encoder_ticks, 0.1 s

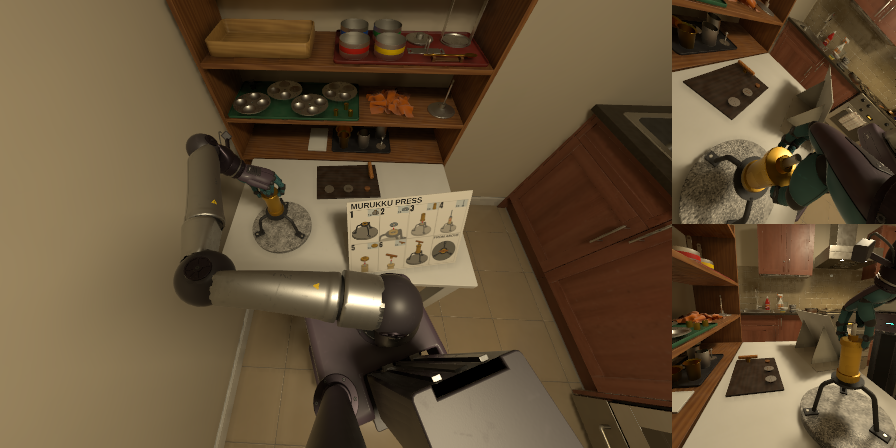R joints -66 81 -87 67 44 98 98, 542 200 237, 0 -1 -100, -20 -98 1, 50, tips 10 14 124, 25 79 125, 6 79 126, -10 43 56, -22 42 51. Torso joints 726. Base. Camera 7 135 836, 49 -16 -85, -31 -95 0
1294,2967,1054,2810,2545,3158,3165,50,10,14,124,25,79,125,6,79,126,-10,43,56,-22,42,51,726,0,0,2048

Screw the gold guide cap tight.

1299,2967,1055,2804,2545,3165,3172,50,10,13,124,25,81,125,6,81,125,-10,42,56,-21,41,51,726,0,0,2048
